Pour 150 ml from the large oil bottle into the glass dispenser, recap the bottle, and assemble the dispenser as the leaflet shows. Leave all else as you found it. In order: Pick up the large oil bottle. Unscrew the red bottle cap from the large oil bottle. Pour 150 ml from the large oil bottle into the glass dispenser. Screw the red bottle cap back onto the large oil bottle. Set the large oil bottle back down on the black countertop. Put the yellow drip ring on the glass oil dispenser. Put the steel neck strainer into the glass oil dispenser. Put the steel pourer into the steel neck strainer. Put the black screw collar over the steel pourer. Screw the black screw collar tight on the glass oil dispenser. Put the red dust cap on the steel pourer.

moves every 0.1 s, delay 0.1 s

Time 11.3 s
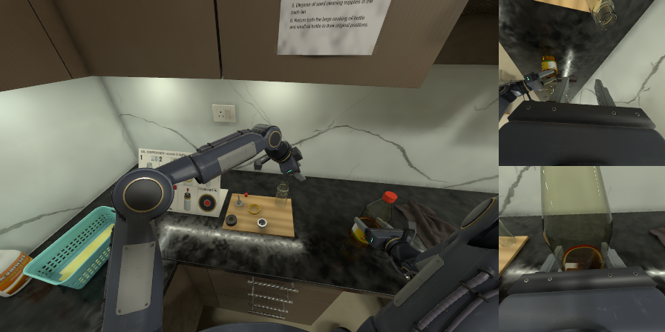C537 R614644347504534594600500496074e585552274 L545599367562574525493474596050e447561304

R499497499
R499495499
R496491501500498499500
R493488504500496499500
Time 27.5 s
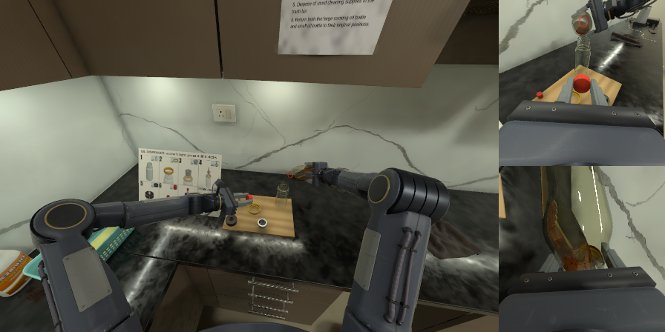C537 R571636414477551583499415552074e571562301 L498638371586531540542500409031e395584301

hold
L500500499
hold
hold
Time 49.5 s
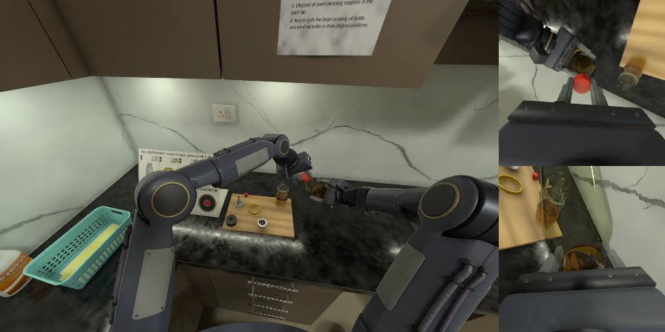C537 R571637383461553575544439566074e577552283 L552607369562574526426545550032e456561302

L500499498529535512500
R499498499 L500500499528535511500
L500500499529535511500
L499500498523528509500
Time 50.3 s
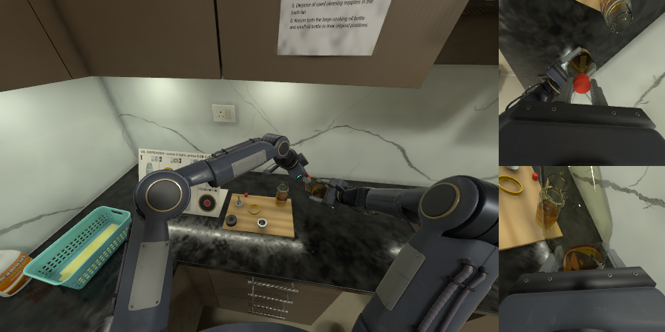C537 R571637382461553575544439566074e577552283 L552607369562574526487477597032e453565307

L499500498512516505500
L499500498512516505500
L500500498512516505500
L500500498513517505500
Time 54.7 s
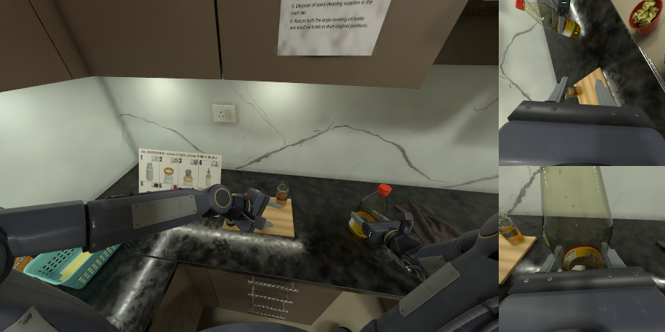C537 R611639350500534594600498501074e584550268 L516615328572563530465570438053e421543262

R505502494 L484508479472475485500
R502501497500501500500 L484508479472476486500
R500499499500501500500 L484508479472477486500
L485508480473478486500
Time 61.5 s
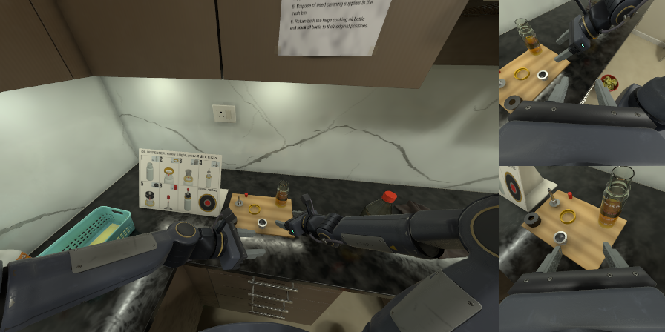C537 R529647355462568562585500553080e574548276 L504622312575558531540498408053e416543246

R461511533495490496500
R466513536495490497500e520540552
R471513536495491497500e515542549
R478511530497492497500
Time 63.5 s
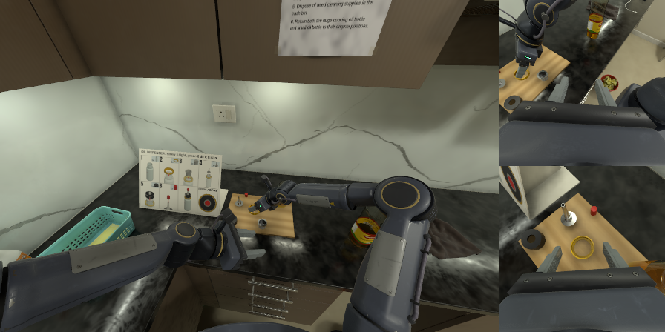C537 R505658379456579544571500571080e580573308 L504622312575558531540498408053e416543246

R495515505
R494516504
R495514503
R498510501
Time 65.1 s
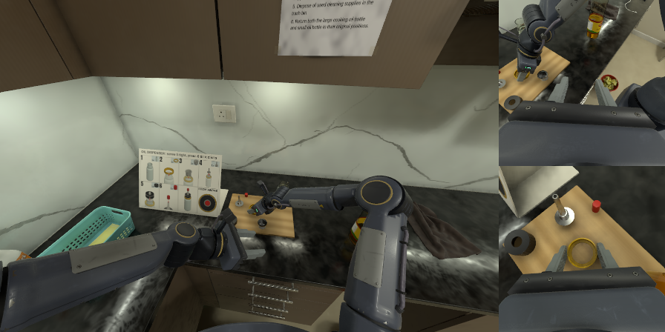C537 R503668382456579544571500571058e576577313 L504622312575558531539498408053e416543246

hold
hold
hold
R500497499
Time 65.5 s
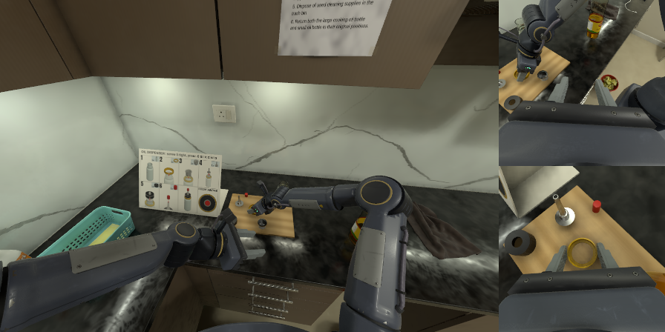C537 R502668382456579544571500571058e576577313 L504622312575558531539498408053e416543246

R501493498
R503485495
R506477491
R511471484
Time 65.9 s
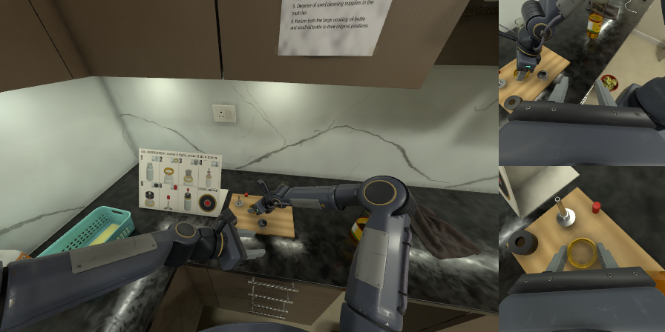C537 R503664381456579544571500571058e578574310 L504622312575558531539498408053e417543246

R515466479
R521465478
R528465480
R533469487
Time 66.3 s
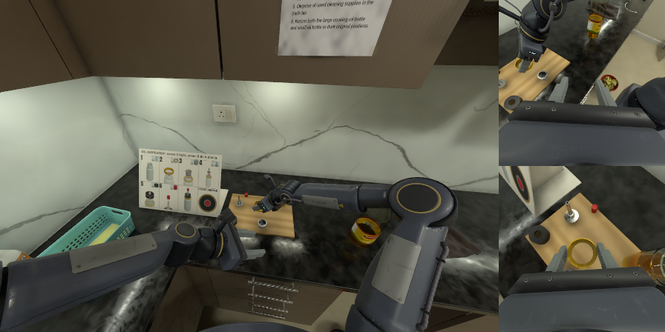C537 R513647372457579544571500570058e588566296 L504622312575558531539498408053e416543246

R539470493
R541471498
R543471501e519499472
R539476508e514503483
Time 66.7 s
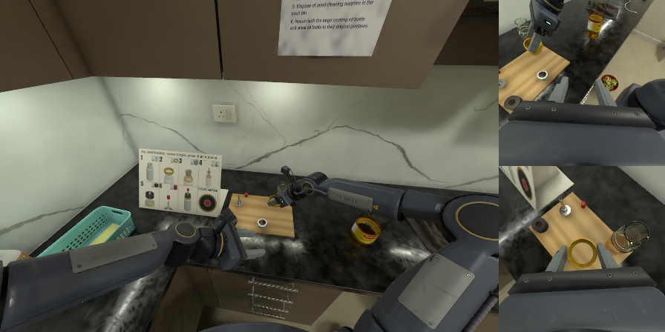C537 R528636370456579544571500571058e598565282 L504622312575558531539498408053e416543246

R535480515e517514495
R527488521e515519507
R519494523e507516513
R511496519
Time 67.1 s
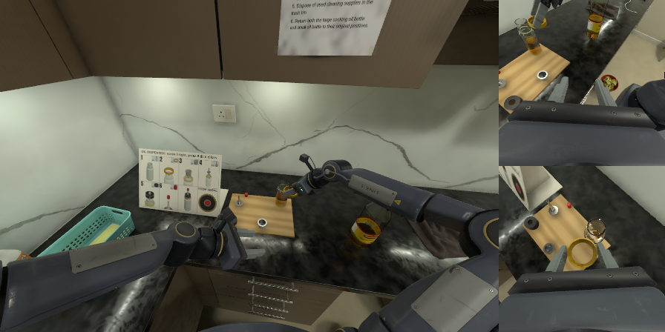C537 R542629377456579543571501571058e603572284 L504622312575558531539498408053e416543246

R505498513
R502499506
hold
hold
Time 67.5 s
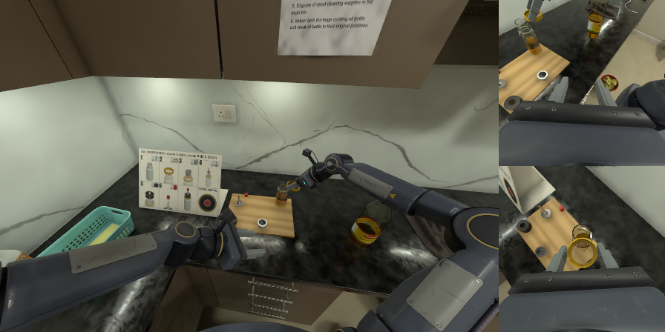C537 R545628382456579544571500571058e603573286 L504622312575558531539498408053e416543246

hold
hold
hold
R499498499
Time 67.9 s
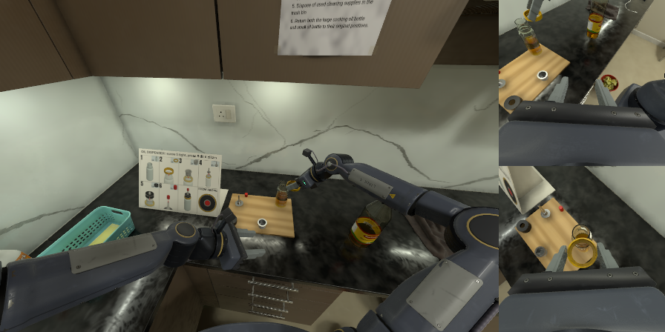C537 R545628382456579544571500571058e603573286 L504622312575558531539498408053e416543246

hold
hold
hold
R497500500
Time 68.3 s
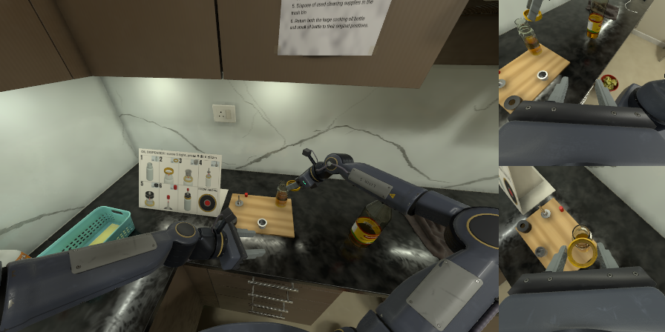C537 R544628382456579544571500571058e603573286 L504622312575558531539498408053e416543246

R495500503
R492500506
R490500509
R488501511
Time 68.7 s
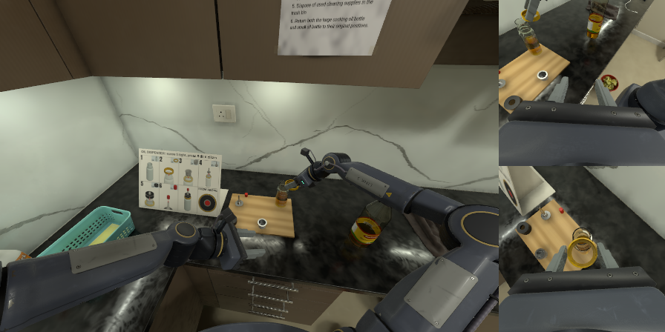C537 R542629384456579543571500571058e601574290 L504622312575558531540498408053e416543246

R487502511
R488502510
R490502508
R494502504
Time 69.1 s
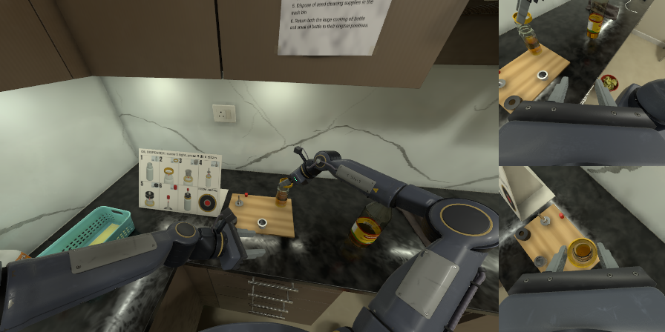C537 R537630390456579543571500571058e598576295 L504622312575558531540498408053e416543246

R497501501
hold
R500499499
hold
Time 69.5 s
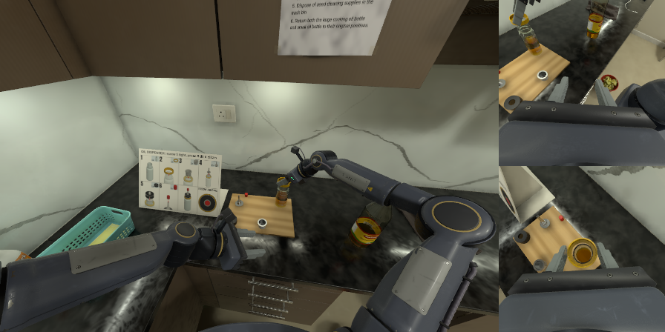C537 R536630391456579544571500571058e598576296 L504622312575558531539498408053e416543246

hold
hold
R500500499
hold
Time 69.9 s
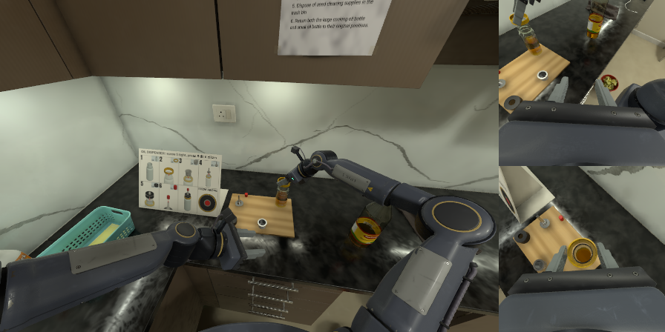C537 R536630391456579544571500571058e598577296 L504622312575558531539498408053e416543246

R500502499
R500504499
R500504499
R500504499
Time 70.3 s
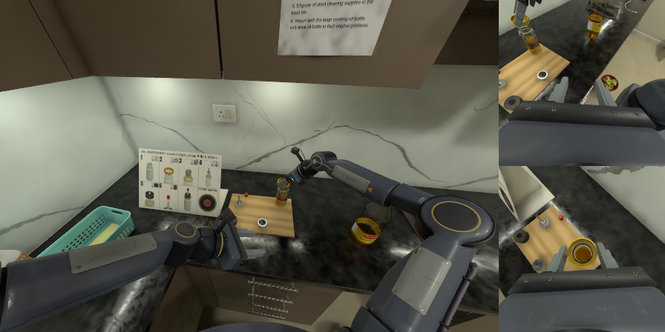C537 R536632391456579544571500571058e599577296 L504622312575558531539498408053e416543246

R499504499
R499504499
R499504499
R500504499
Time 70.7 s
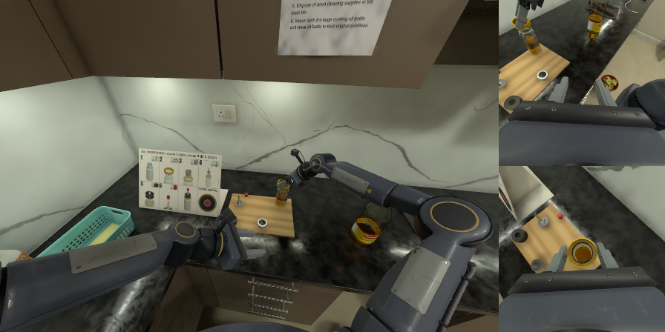C537 R536634391456579544571500571058e599578297 L504622312575558531539498408053e416543246

R500504499
R500504499
R499504499
R499504499
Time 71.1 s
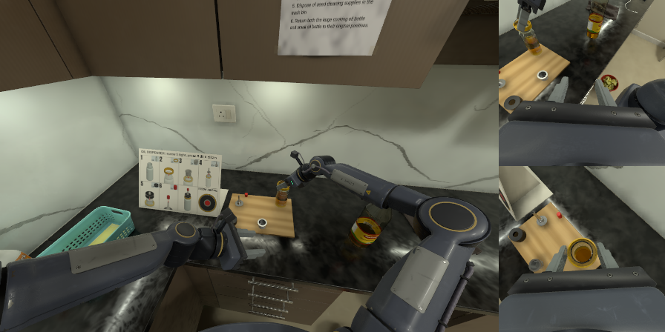C537 R536636391456579544571500571058e599579297 L504622312575558531539498408053e416543246

R499504499
R500504499
R500499499
hold
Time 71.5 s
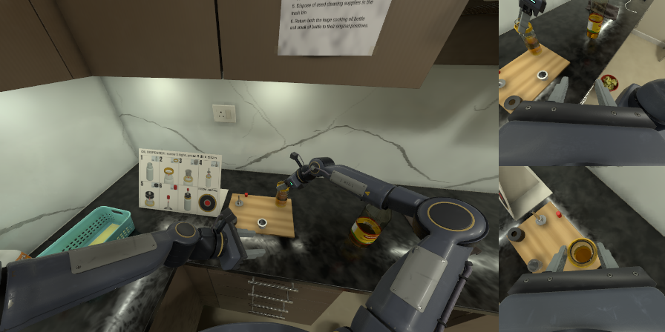C537 R536637391456578544571500571058e599579297 L504622312575558531539498408053e416543246

hold
hold
hold
hold
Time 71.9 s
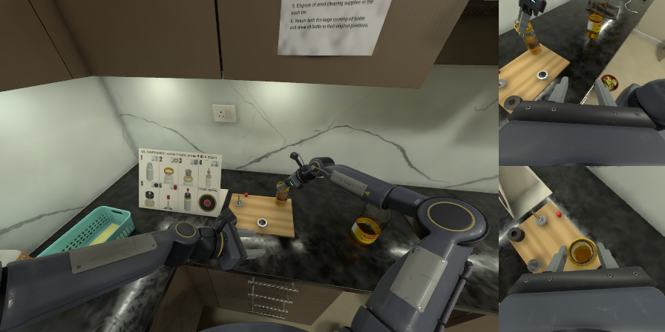C537 R536637391456579544571500571058e599579297 L504622312575558531539498408053e416543246

R500499498500500500522
hold
hold
hold
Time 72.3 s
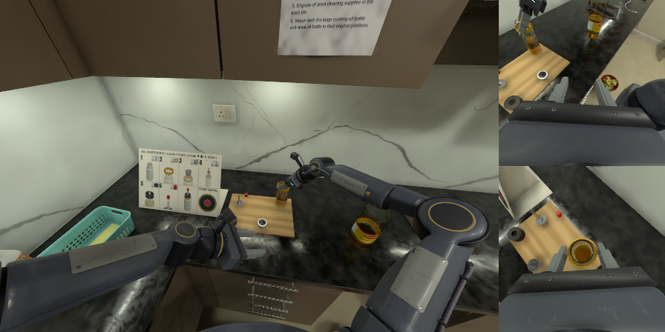C537 R536637391456579544571500571079e599579297 L504622312575558531539498408053e416543246

hold
hold
R502497497
R505494494
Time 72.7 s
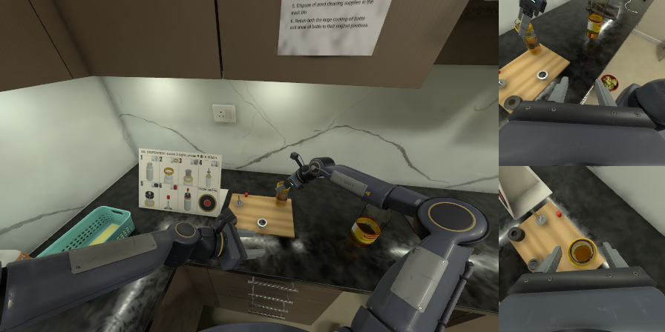C537 R536637390456579544571500571080e600579297 L504622312575558531539498408053e416543246

R510489488
R514486483500500500487
R513486477501500500500
R506489472502500501500
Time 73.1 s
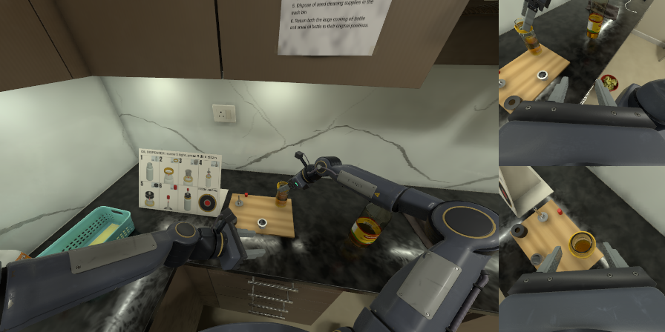C537 R541633385456578544571500570080e603575288 L504622312575558531539498408053e416543246

R494496467503500503500
R483503463503500504500
R473510461504500505500
R467515461505500506500
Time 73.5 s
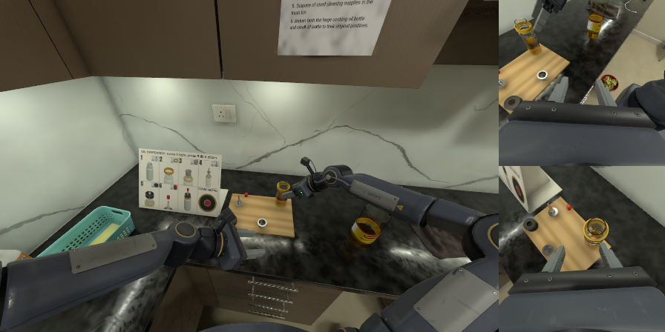C537 R535633368452573549571500570067e604568277 L504622312575558531539498408053e416543246

R464521468506500505500
R465526476505500505500
R467526483504500505500
R472524489504500504500
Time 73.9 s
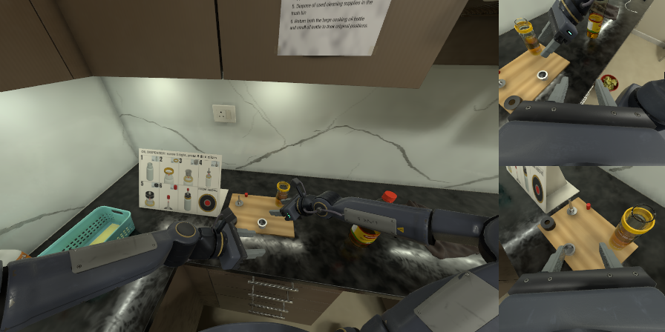C537 R522643358448566553572500570067e595561279 L504622312575558531540498408053e416543246

R479519493503500503500e466487520
R487512496502500502500e479494515
R495507498
R498502499501500500500
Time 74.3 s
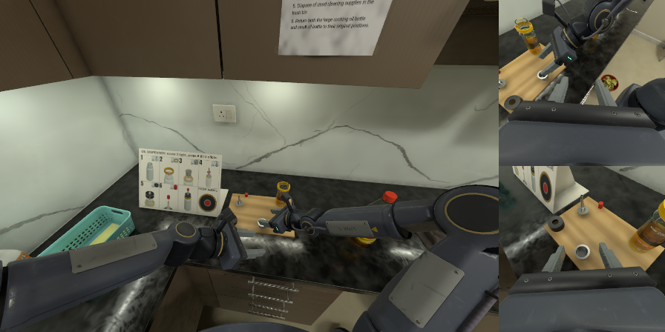C537 R514650356445562556571500570067e585557286 L504622312575558531540498408053e416543246

hold
hold
hold
hold
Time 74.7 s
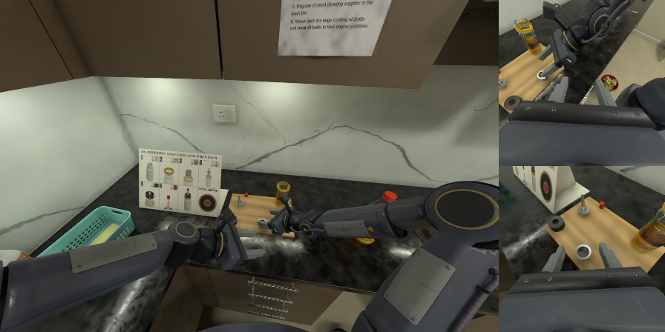C537 R514651356445562556572500570067e584557286 L504622312575558531540498408053e416543246

hold
hold
hold
R499502500
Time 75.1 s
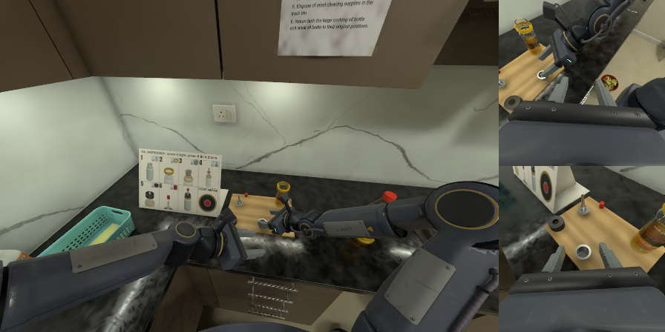C537 R514651356445562556572500570067e584557286 L504622312575558531539498408053e416543246

R498505502
R496509503
R495512504
R494514505500499500500
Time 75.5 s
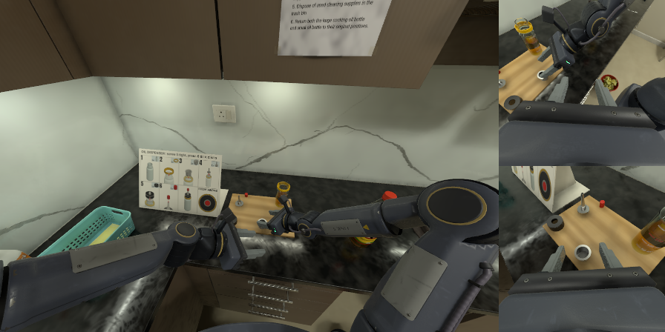C537 R512654357445562556571500570067e582558290 L504622312575558531540498408053e416543246

R494516505
R496515503
R498510501
R499506500
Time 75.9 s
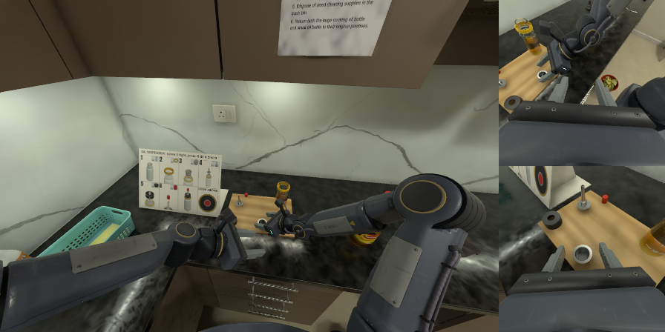C537 R511661359445562556571500571067e579562297 L504622312575558531540498408053e416543246

R499503499
R500501499
hold
R500499499500500500468
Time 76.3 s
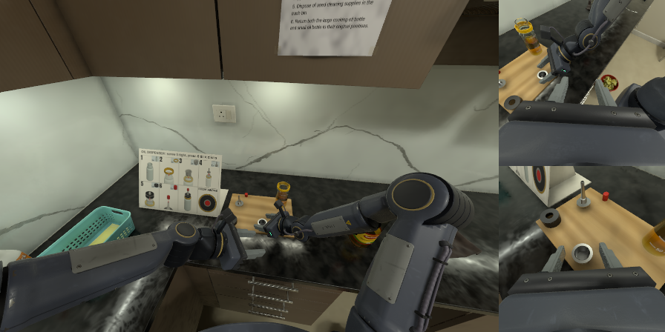C537 R510662359445562556571500571067e579562298 L504622312575558531539498408053e416543246

hold
hold
hold
hold
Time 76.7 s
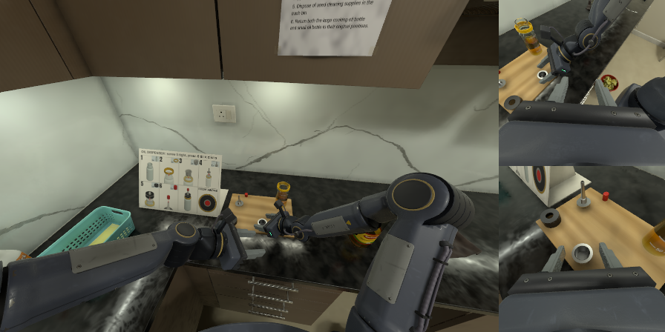C537 R510662359444562556571500571055e579562298 L504622312575558531539498408053e416543246

hold
hold
hold
R500500499500500500494
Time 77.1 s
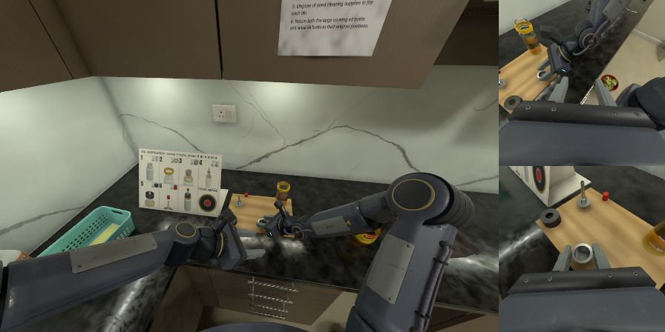C537 R510662359445562556571500571040e579562298 L504622312575558531539498408053e416543246

hold
hold
hold
hold
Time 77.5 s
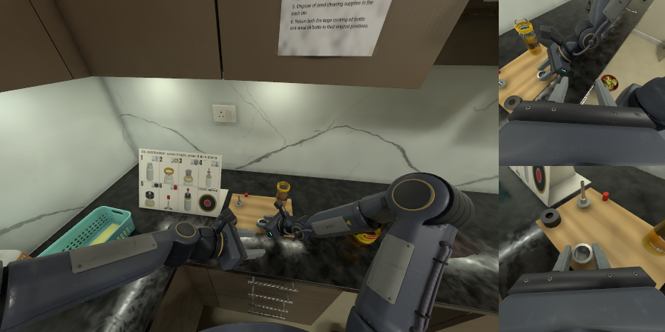C537 R510662359444562556571500571040e579562298 L504622312575558531539498408053e416543246

R500497499
R501494500
R503489501
R507484502
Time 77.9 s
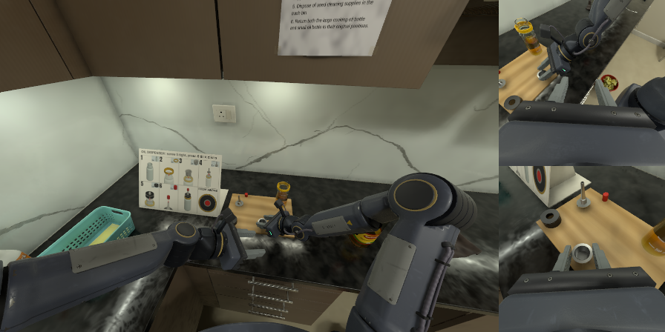C537 R511660360445562556571500570040e580561296 L504622312575558531539498408053e417543246

R512478503
R517473505
R522472507
R525471508
